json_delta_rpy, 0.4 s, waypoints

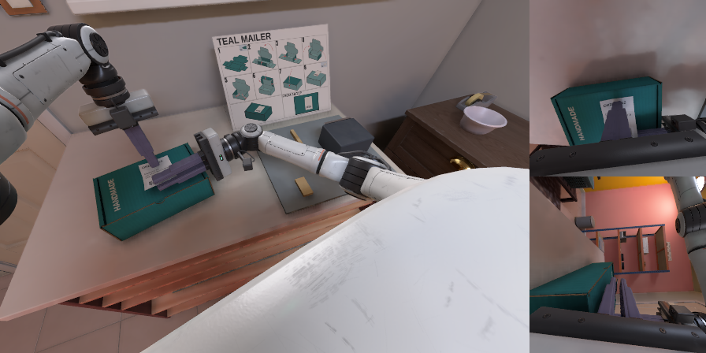R 501 31 963, -6 100 -5, 21 6 98, 10. L 589 34 954, -14 -1 -99, 5 -100 0, 0. Base. Head -31 52. Camera 134 -39 1333, 53 -32 -78, -51 -86 0

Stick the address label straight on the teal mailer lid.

{"right": {"position": {"x": -20.6, "y": 0.0, "z": 8.0}, "rotation": {"roll": 0.0, "pitch": -0.1, "yaw": -0.1}}, "left": {"position": {"x": 0.3, "y": 0.9, "z": -2.9}, "rotation": {"roll": 0.1, "pitch": 0.1, "yaw": 0.0}}, "base": {"forward": 0.1, "left": 0.0, "turn_left": 0.0}}
